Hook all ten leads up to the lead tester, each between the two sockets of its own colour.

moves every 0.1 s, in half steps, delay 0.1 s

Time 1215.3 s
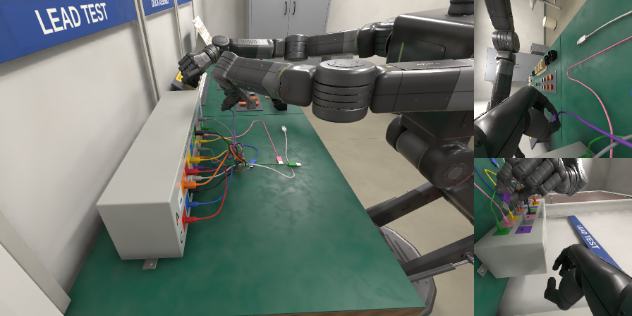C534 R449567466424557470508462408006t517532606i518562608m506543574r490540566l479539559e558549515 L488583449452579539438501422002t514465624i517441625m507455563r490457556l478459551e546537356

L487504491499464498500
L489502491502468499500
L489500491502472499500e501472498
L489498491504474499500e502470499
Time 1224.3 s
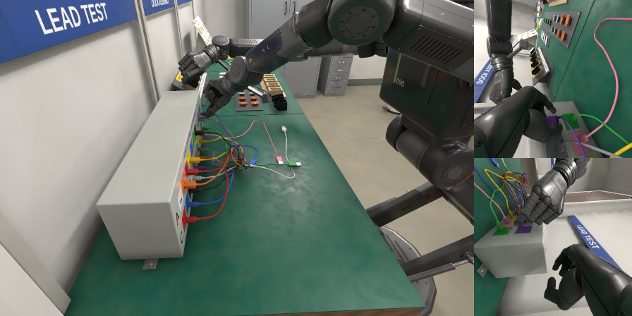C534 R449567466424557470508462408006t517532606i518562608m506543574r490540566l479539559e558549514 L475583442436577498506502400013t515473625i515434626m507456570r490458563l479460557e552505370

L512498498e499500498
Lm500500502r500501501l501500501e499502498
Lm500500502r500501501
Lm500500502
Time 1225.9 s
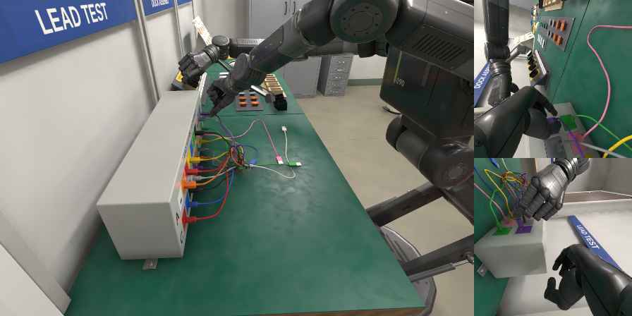C534 R449567466424557470508463408006t517532606i518562608m506543574r490540566l479539559e558549514 L478584442436577498504500400001t515465625i516442626m506456574r490460566l479461559e552504368

Lt500494500i501507499
L502496499i501506499
L500496500t500493500
L498498499t500493498e491520484
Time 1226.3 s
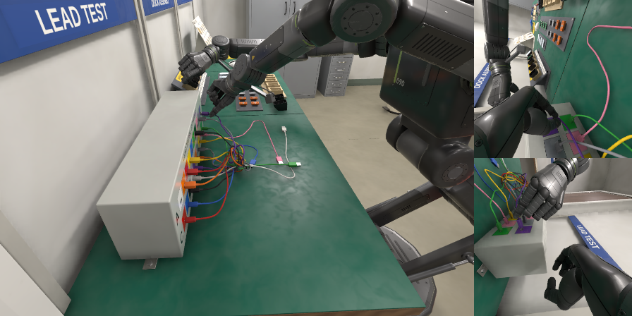C534 R449567466424557470508463408006t517532606i518562608m506543574r490540566l479539559e558549514 L478584442436577498504500400000t515462626i516447626m506456574r490460566l479461559e552504368

L495498497t501486495i502513496m500500498r500500498l500500499e486528481
L491498497t502478491i504521491m500500497r500500497l500500497
L491498497t502476490i504522490m500500497r500500497
L489498497m500500497r500500497l501500497
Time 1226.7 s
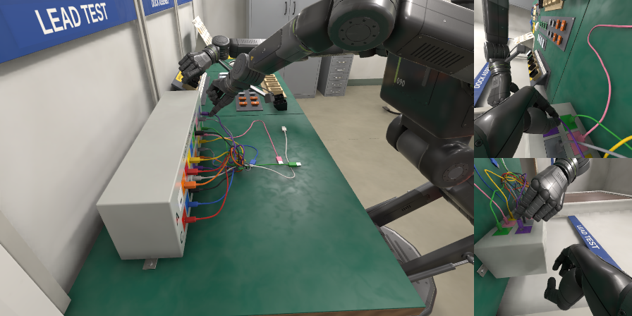C534 R449567466424557470508463408006t517532606i518562608m506543574r490540566l479539559e558549514 L477584442436577498504500400000t515460625i517449625m506456572r490460565l479461558e550508366

L486496496m500500497r500500497e490530482
L486496494m500500497r500500497l501499498e490532480
L483496493m500500497r500500497l500500498
L481496493m500500497l500500498
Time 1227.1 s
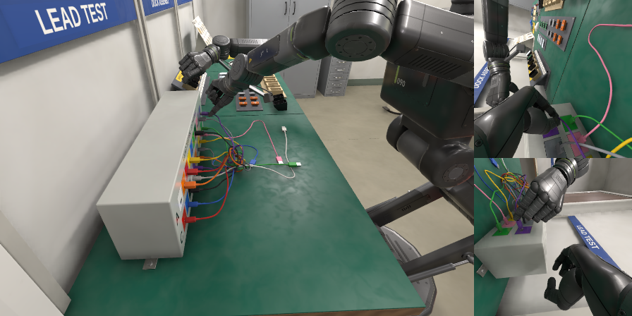C534 R450567466423557470508462408006t517532606i518562608m506543574r490540566l479539559e557549514 L477584442437577498503500400000t515460625i517450625m506456569r490460561l479460555e549512363

L481498493m500500497r500499497l500500498
Lm500500497l500499498
hold
Lm500499498r499499499l500499499
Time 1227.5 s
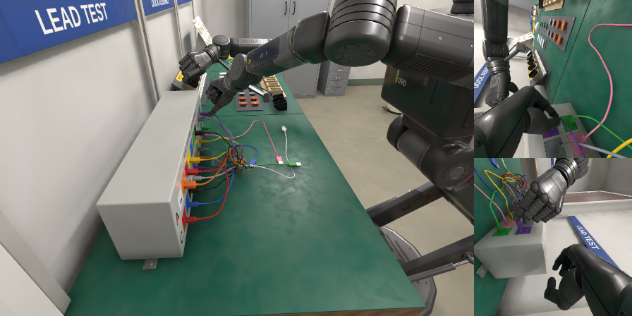C534 R450566466423557470508463408006t517532606i518562608m506543574r490540566l479539559e557549514 L476584443437578498503500400000t515461625i517450625m506456565r490459558l479460552e548514363

Ll500499499
hold
Lr500499499
hold
Lr500499499
Le494518494
L485496492
L487496491
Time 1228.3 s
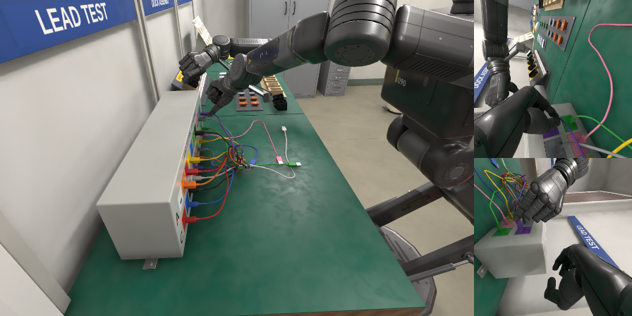C534 R450566466423557470508463408006t517532606i518562608m506543574r490540566l479539559e557549514 L476584443437578498503500400000t515461625i517450625m506455563r490457556l478458551e548514362

L489494491e497510490
L489492491e498512486
Le495518489
L487494491
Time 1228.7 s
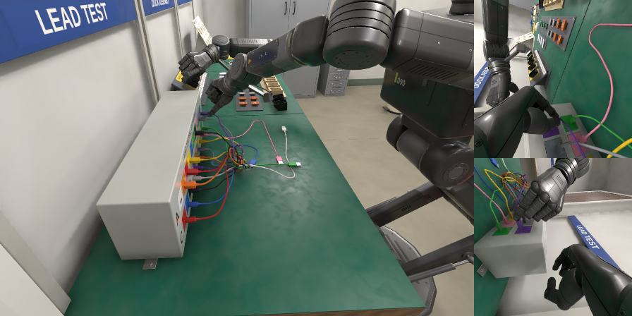C534 R449567466423557470508463408006t517532606i518562608m506543574r490540566l479539559e557549514 L476584442437577498504500400000t515460625i517450625m506455563r490457556l478458551e548515361

L485494492e497518490
L483494491e496520493
Le494520495
L481494491
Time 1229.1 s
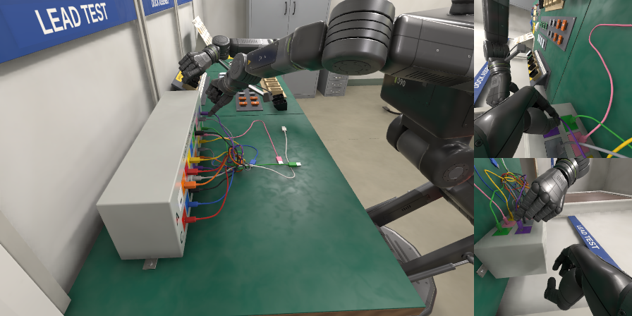C534 R449567466423557470508463408006t517532606i518562608m506543574r490540566l479539559e557549514 L476583442437578498503500400000t515460625i517450625m506455563r490457556l478458551e547518359

hold
hold
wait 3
L482494489
L483494486
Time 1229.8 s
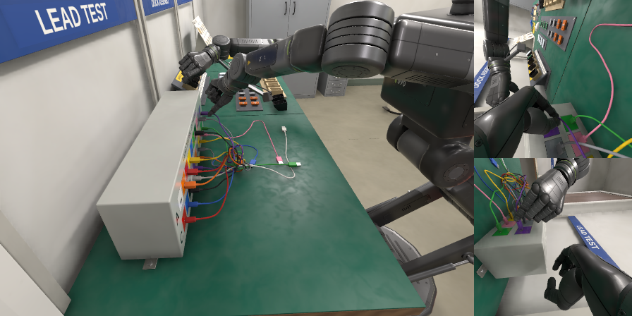C534 R450567466423557470508463408006t517532606i518562608m506543574r490540566l479539559e557549514 L476583443437578498503500400000t515460625i517450625m506455563r490457556l478458551e547519359

L481496485
L481498487
L481498491
L486498494
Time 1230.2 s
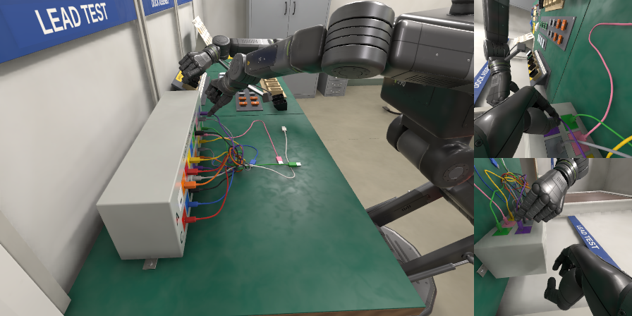C534 R449567466423557470508462408006t517532606i518562608m506543574r490540566l479539559e557549514 L476583442437577498503500400000t515460625i517450625m506455563r490457556l478458551e547519358

L486496496e496518501
L487496498e498520499
L486494496e498516499
hold
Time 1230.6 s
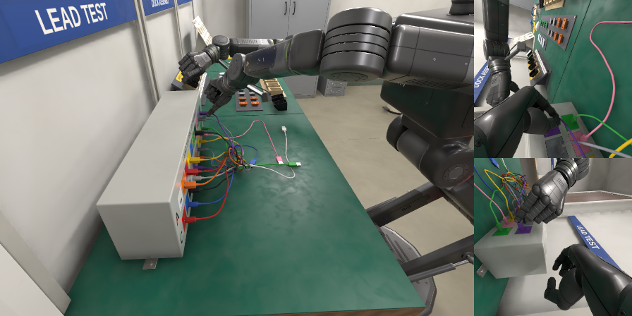C534 R449567466424557470508463408006t517532606i518562608m506543574r490540566l479539559e557549514 L475583443437577498504500400000t515460625i517450625m506455563r490457556l478458551e547521358

L487494491
L488494489
L488496487
hold
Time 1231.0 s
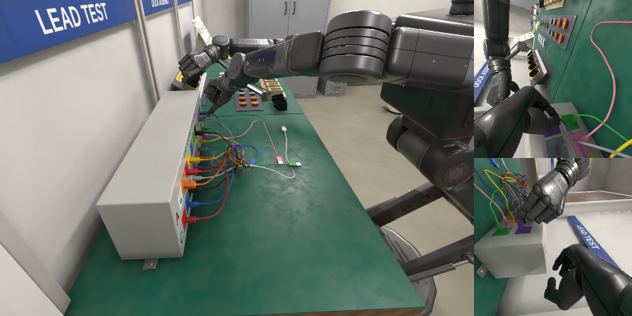C534 R449567466424557470508462408006t517532606i518562608m506543574r490540566l479539559e557549514 L475583443437578498504500400000t515460625i517450625m506455563r490457556l478458551e547521358

hold
L486498490
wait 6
L484500490
L484500488
L483500486
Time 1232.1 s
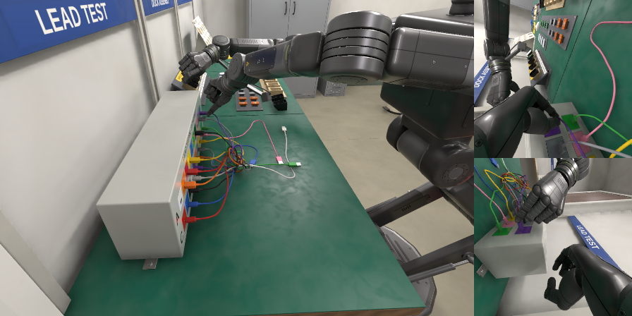C534 R449567466423557470508463408006t517532606i518562608m506543574r490540566l479539559e557549514 L475583443437577498504500400000t515460625i517450625m506455563r490457556l478458551e546521358

L482500489
L483500491
L483498493
hold
L483498491
L482498489
hold
